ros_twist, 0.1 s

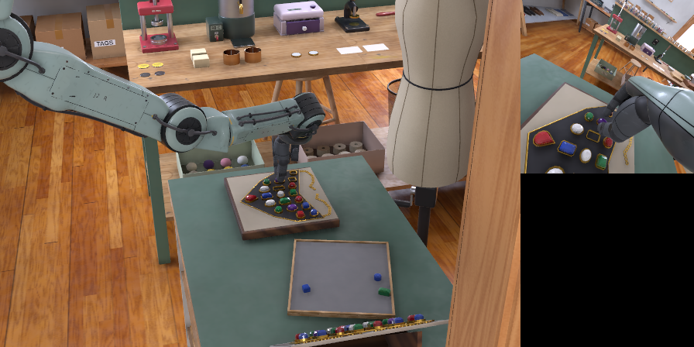R 711 283 56, -11 4 -99, 27 96 1, 6, tips 20 38 149, 21 74 150, 8 53 85, -13 49 75. Camera 53 -1232 993, 32 81 -49, 92 -39 -3

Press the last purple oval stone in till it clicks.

twist: {linear: {x: -0.008, y: -0.064, z: 0.026}, angular: {x: -0.46, y: -0.23, z: 0.09}}
gripper: {position: 0.010}
thumb: {thumb_x: 0.000, thumb_y: 0.000, thumb_z: 0.000}
index: {index_x: 0.000, index_y: 0.000, index_z: 0.000}
middle: {middle_x: 0.000, middle_y: 0.000, middle_z: 0.000}
ring: {ring_x: 0.000, ring_y: 0.000, ring_z: 0.013}
